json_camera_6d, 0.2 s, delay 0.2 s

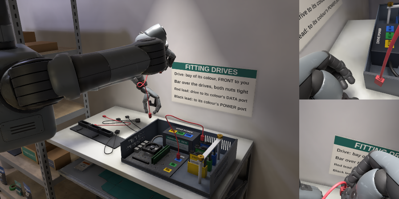R 57 -151 1185, -20 78 59, 75 -27 61, 0, tips 17 39 123, 24 55 126, 6 44 120, -14 43 56. L 6 62 1329, -10 99 -2, -99 -10 -8, 26, tips 17 -25 124, 25 -68 125, 6 -68 124, -13 -40 67. Base. Camera 636, -3 -94 -34
{"right": {"position": [0.057, -0.151, 1.185], "rotation": [-0.635, -0.562, 0.530, 0.747, -0.272, 0.606], "gripper": 0.000, "thumb": [0.017, 0.039, 0.123], "index": [0.024, 0.055, 0.126], "middle": [0.006, 0.044, 0.120], "ring": [-0.014, 0.043, 0.056]}, "left": {"position": [0.006, 0.062, 1.329], "rotation": [0.080, -0.015, -0.997, -0.992, -0.099, -0.078], "gripper": 0.026, "thumb": [0.017, -0.025, 0.124], "index": [0.025, -0.068, 0.125], "middle": [0.006, -0.068, 0.124], "ring": [-0.013, -0.040, 0.067]}, "base": [0.000, 0.000, 0.000]}

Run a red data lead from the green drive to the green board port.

{"right": {"position": [0.056, -0.151, 1.185], "rotation": [-0.635, -0.563, 0.530, 0.747, -0.271, 0.607], "gripper": 0.000, "thumb": [0.026, 0.078, 0.102], "index": [0.022, 0.020, 0.107], "middle": [0.006, 0.035, 0.113], "ring": [-0.013, 0.043, 0.056]}, "left": {"position": [0.016, 0.062, 1.303], "rotation": [-0.197, 0.005, -0.980, -0.958, -0.215, 0.192], "gripper": 0.026, "thumb": [0.017, -0.026, 0.124], "index": [0.025, -0.068, 0.125], "middle": [0.006, -0.069, 0.125], "ring": [-0.013, -0.040, 0.067]}, "base": [0.000, 0.000, 0.000]}
